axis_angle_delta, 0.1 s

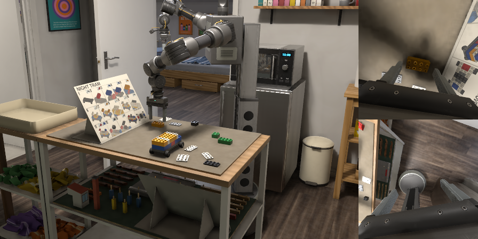R 404 -215 351, 0 0 -100, 0 -100 0, 110. L 437 337 55, 0 0 -100, 85 -52 0, 79. Base. Camera 377 2264 637, -3 -96 -29, -100 3 0

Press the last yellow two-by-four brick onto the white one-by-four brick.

right position: 0.0 0.0 0.0
left position: -0.1 0.0 -0.4
